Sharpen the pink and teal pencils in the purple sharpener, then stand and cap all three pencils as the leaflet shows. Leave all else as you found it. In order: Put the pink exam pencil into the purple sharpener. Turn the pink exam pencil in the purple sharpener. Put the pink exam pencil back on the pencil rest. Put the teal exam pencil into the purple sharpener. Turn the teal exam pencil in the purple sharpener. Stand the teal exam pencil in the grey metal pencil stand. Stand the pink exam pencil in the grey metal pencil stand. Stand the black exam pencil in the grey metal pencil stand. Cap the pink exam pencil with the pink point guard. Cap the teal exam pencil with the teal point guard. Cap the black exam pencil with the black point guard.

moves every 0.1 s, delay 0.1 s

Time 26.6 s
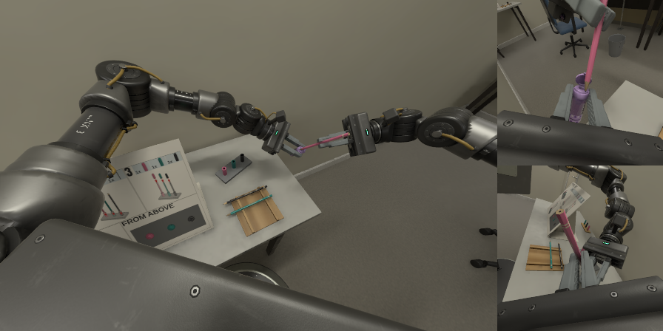C552 R552583335403522490480444580005e644558275 L548604346587545479461536415024e430549344 E514552

R500498499500501499500
R499499499500502497500
R499499500501503495500
R499499500502504494500
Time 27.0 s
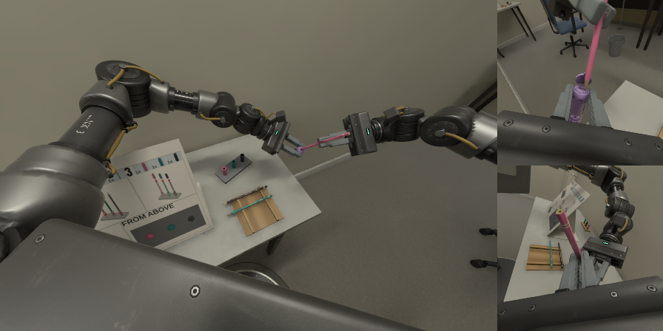C552 R552582334403524492479444581005e644557274 L548604346587545479461536415024e430549344 E514552

R501500499501504495500
R503501499501503497500
R505502498500501498500
R504502499
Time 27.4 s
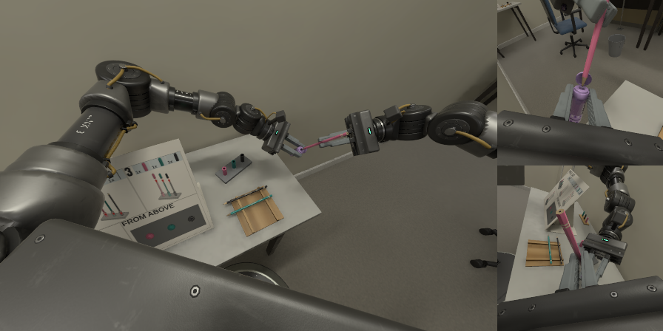C552 R552582334405530497480444581005e646555273 L548604346587545479461536415024e430549344 E514552

R502501499
hold
hold
R499499500
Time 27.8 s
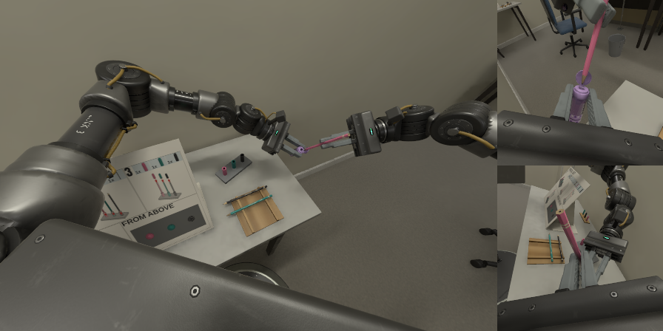C552 R553583334405531497479445581005e646554272 L548604346587545479461536415024e430549344 E514552

R498499501
R497498501
R497498501
R498498500
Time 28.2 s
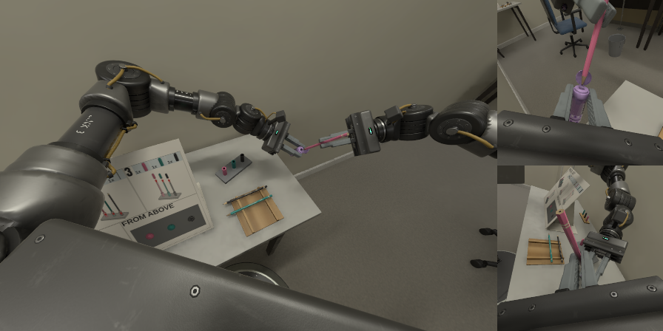C552 R553582334405531497479445581005e646554273 L548604346587545479461536415024e430549344 E514552

hold
hold
hold
R499501500500500501500
R499502500501500501500
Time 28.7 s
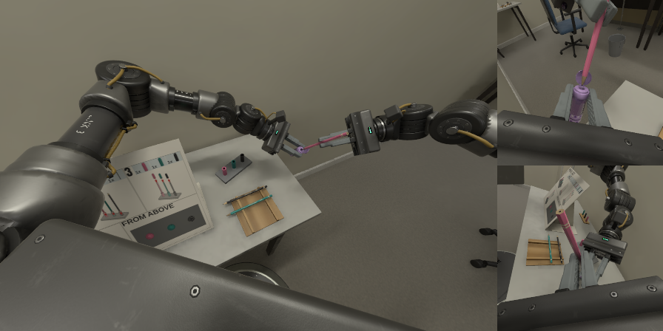C552 R552582334405531497479445581005e645554273 L548604346587545479461536415024e430549344 E514552

R499503501
R498504502
R498505503
R498505503
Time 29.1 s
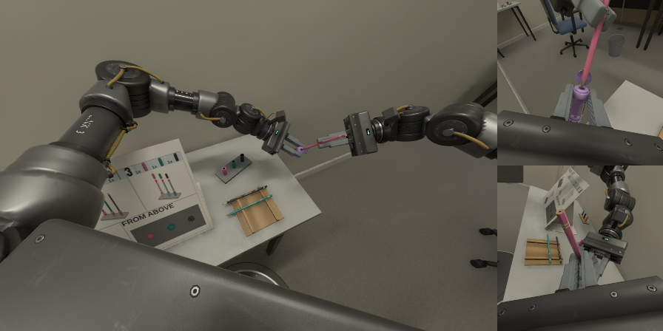C552 R552583335405530497480444580005e645555273 L548604346587545479461536415024e430549344 E514552

R498505503499501501500
R498505503498503503500
R497504502498506504500
R497503501497508505500
